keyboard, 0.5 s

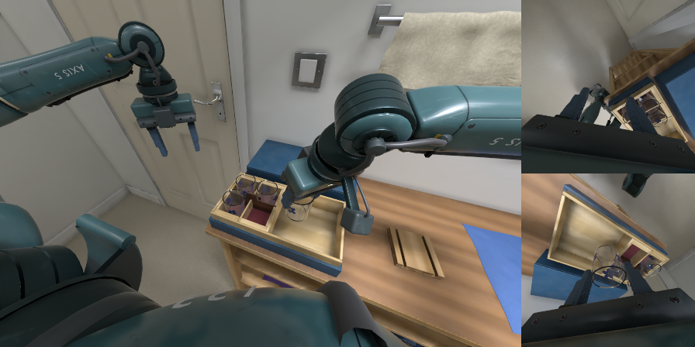R 82 271 229, -12 94 31, -93 0 -38, 57. L -200 243 365, 0 100 0, 95 0 30, 67. Base. Head 22 42. Camera 435, 0 67 74, 100 0 0

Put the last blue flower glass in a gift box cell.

R> a64 f7 w25 q1 x5
